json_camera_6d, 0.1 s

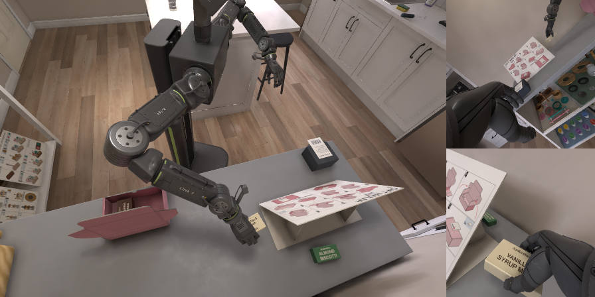R 95 276 696, 26 37 89, 51 73 -45, 49, tips 13 6 105, 18 68 105, 4 68 105, -11 68 102, -23 67 92. L 268 -352 1085, 8 78 62, -38 -55 74, 47, tips 13 -10 105, 18 -69 105, 3 -69 105, -10 -70 102, -23 -71 92. Base. Camera 1689, 7 -55 -84
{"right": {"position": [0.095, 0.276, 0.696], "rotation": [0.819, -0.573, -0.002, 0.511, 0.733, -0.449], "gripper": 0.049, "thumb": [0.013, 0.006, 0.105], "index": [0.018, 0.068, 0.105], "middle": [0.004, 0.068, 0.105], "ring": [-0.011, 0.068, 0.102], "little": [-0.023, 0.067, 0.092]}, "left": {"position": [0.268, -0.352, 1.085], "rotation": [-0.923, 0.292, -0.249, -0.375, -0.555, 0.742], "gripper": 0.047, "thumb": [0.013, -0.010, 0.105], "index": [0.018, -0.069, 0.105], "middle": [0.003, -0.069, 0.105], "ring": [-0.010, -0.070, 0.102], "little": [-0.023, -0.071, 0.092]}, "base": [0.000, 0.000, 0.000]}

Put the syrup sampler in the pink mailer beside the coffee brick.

{"right": {"position": [0.086, 0.217, 0.730], "rotation": [0.752, -0.658, 0.041, 0.616, 0.680, -0.397], "gripper": 0.035, "thumb": [0.013, 0.034, 0.100], "index": [0.018, 0.053, 0.103], "middle": [0.004, 0.061, 0.104], "ring": [-0.011, 0.064, 0.101], "little": [-0.023, 0.065, 0.092]}, "left": {"position": [0.268, -0.352, 1.085], "rotation": [-0.923, 0.293, -0.248, -0.376, -0.555, 0.743], "gripper": 0.047, "thumb": [0.013, -0.009, 0.105], "index": [0.018, -0.070, 0.105], "middle": [0.003, -0.069, 0.105], "ring": [-0.010, -0.070, 0.102], "little": [-0.023, -0.072, 0.092]}, "base": [0.000, 0.000, 0.000]}
